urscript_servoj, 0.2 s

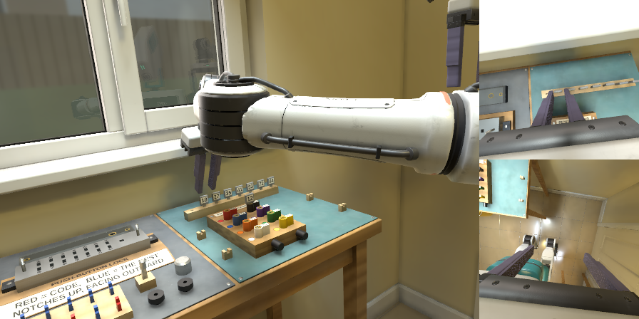R joints 143 47 -94 107 -43 111 -112, 304 -205 1145, 0 0 -100, 0 -100 0, 128. L joints 97 38 -90 66 -98 75 -150, 684 285 935, 42 -1 -91, 0 -100 1, 27. Torso joints 279. Base. Camera -37 627 1174, 83 -52 -22, -55 -83 -9
servoj([2.4994, 0.8200, -1.6435, 1.8682, -0.7555, 1.9352, -1.9595]) # right
rq_move(0) # right
servoj([1.7006, 0.6548, -1.5733, 1.1603, -1.7132, 1.3045, -2.6104]) # left
rq_move(201) # left
set_torso([0.279])
set_base([0.000, 0.000, 0.0000])

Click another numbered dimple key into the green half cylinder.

servoj([1.6885, 0.6407, -1.5748, 1.1226, -1.7216, 1.2816, -2.6317]) # left
set_base([0.000, 0.000, 0.0002])
